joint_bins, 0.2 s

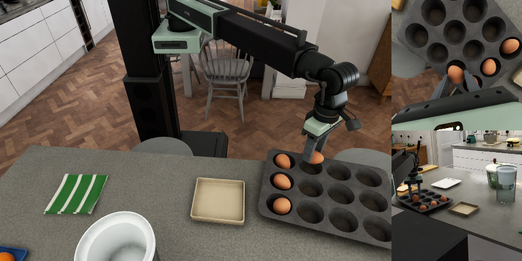R joints 53 361 0 -90 -8, 578 -706 1000, 0 0 -100, -71 -71 -1, 42. Torso joints 756. Camera 347 -1276 1571, -16 74 -65, 99 16 -7

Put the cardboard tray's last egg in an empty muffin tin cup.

128 128 128 128 128 90 112
